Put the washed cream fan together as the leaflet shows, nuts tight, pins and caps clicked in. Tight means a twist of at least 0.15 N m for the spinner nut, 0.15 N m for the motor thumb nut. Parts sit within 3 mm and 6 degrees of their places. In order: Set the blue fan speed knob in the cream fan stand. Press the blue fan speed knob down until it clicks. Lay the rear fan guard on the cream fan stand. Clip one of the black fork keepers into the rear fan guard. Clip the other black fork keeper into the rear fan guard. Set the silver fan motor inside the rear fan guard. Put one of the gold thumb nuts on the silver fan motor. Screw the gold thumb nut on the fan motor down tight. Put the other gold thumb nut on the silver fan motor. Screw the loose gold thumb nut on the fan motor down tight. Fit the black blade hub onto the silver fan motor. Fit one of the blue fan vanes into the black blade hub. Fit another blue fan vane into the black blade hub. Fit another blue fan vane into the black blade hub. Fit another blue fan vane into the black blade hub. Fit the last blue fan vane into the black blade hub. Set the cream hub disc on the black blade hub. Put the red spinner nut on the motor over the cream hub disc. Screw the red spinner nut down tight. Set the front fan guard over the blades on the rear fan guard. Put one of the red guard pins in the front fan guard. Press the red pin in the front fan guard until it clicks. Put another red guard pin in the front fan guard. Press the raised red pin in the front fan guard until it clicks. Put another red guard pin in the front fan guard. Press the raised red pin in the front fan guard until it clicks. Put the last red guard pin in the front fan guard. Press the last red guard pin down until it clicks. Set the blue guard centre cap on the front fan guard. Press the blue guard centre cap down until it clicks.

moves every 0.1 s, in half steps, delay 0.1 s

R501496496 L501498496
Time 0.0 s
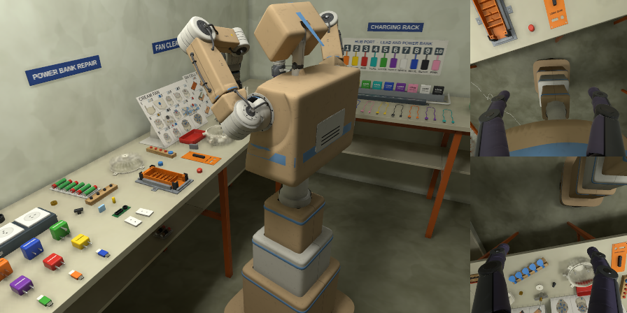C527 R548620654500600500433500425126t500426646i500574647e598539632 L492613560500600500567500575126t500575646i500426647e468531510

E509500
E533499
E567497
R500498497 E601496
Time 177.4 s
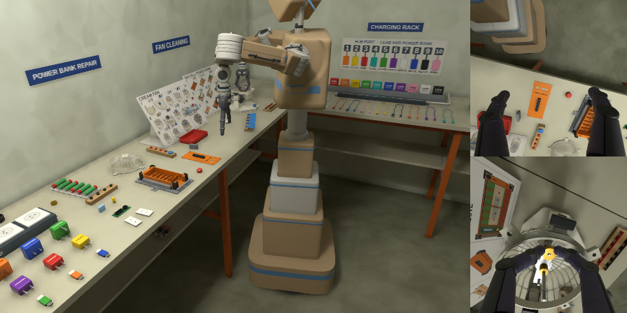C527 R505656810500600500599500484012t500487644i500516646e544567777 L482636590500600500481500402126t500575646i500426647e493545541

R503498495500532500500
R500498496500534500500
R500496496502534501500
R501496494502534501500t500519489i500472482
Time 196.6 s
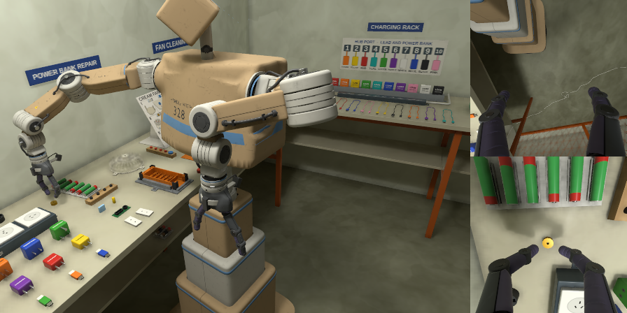C527 R309674520500600501589500455032t500475646i500524647e347574548 L483636406500600500578500437126t500575646i500426647e530545393

R500538500
R502524500
R504508500
hold
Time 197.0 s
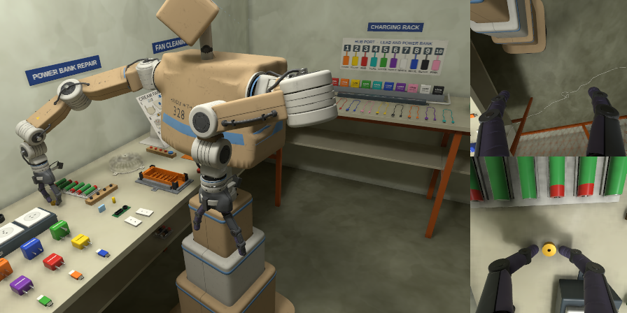C527 R308682520500600501589500454032t500475646i500524646e348580543 L483636406500600500578500437126t500575646i500426647e530545393

Rt500509500i500491500
Rt500504499i500494499
Rt500509497i500486496
Rt500513495i500480492
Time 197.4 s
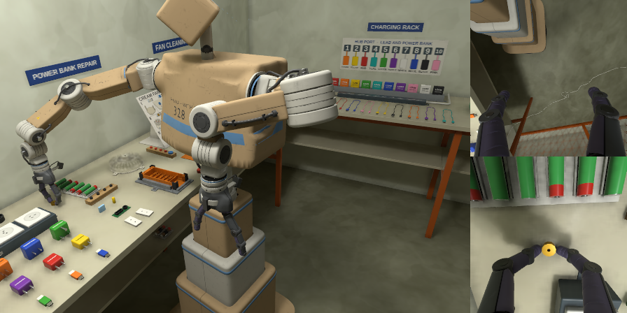C527 R308682520500600501589500454022t500481645i500519646e348580543 L483636406500600500578500437126t500575646i500426647e530545393

Ri500482494
Ri500485495
hold
Ri500484494
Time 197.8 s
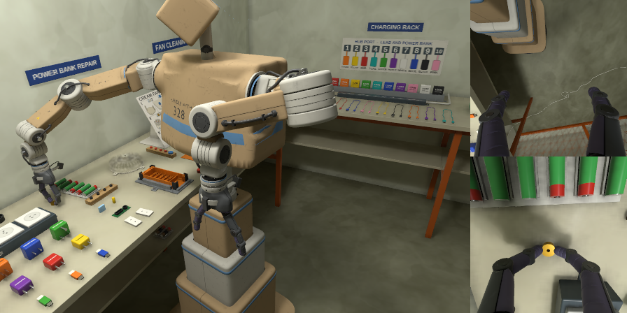C527 R308682520500600501589500454017t500482645i500516645e348580543 L483636406500600500578500437126t500575646i500426647e530545393

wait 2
R504488502
R504474502
R504462500
R504462500
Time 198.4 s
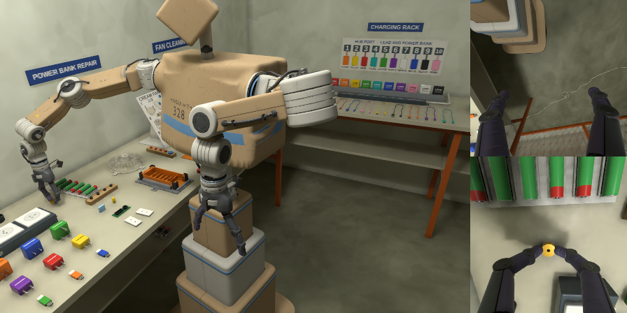C527 R308679520500600501589500454017t500483645i500516645e348579544 L483636406500600500578500437126t500575646i500426647e530545393

R504470502
R504482500
hold
hold
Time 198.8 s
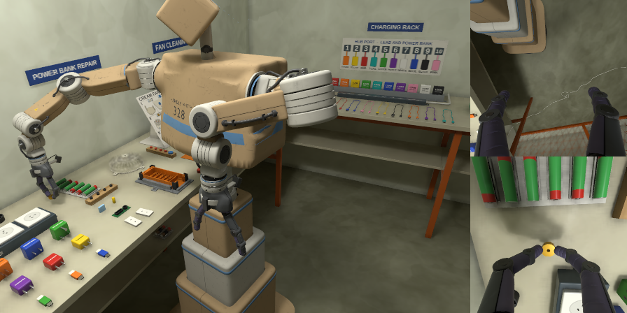C527 R308674520500600500589500454017t500483645i500516645e347575546 L483636406500600500578500437126t500575646i500426647e530545393

R504496502
R504488504500492500500
R502472504500478500500
R500452506500462500500
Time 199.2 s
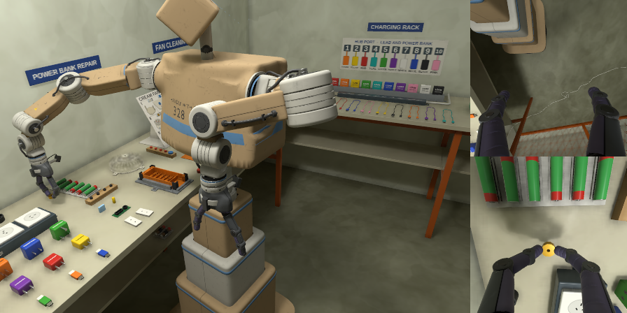C527 R308673520500600501591500458017t500483645i500516645e347575547 L483636406500600500578500437126t500575646i500426647e530545393

R498436508500446500500
R498426510500436500500
R498422510500432500500
R496420508500432500500
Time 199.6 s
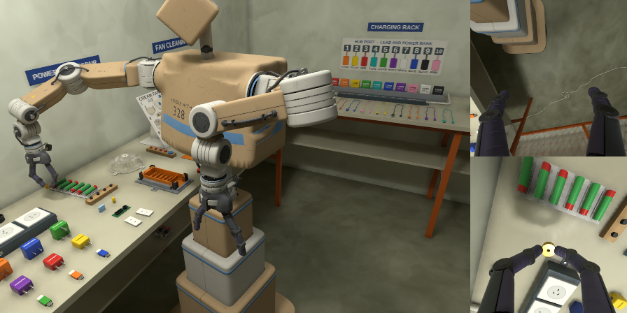C527 R307660522500600500600500497017t500483645i500516645e347567550 L483636406500600500578500437126t500575646i500426647e530545393

R496424510500434500500
R498424510500434500500
R498424510500434500500
R498434508500442500500
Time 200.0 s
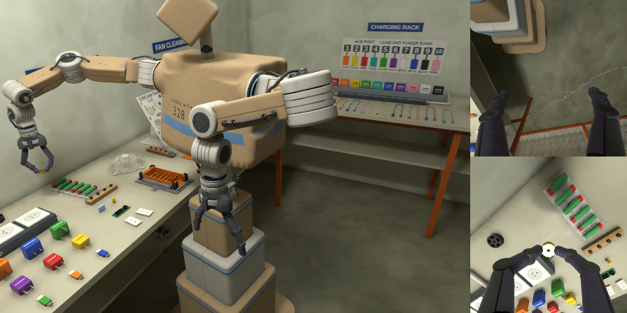C527 R306647523499600499593501538017t500483645i500516645e347558554 L483636406500600500578500437126t500575646i500426647e530545393

R498446506502454500500
R502466504502472500500
hold
R504494502
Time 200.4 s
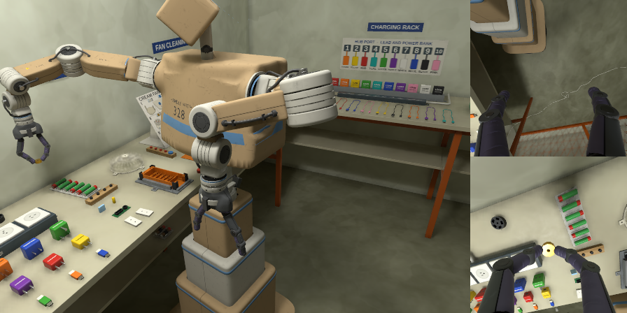C527 R304636524500600500574501567017t500483645i500516645e348552554 L483636406500600500578500437126t500575646i500426647e530545393

R504496502500500500500
hold
B498501499
R504496500 B493503495
B485506488
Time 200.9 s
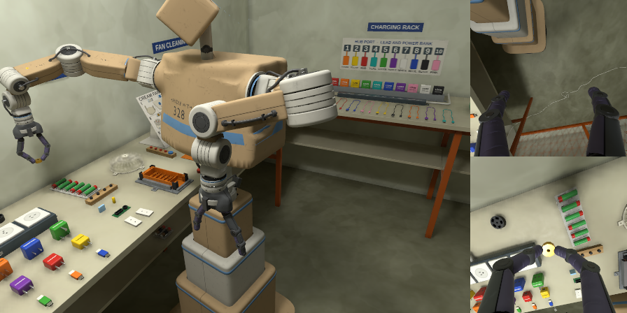C527 R305636525500600500574500567017t500483645i500516645e348551555 L483636406500600500578500437126t500575646i500426647e530545393

B475511481
B467515475
B460518470
B453521465
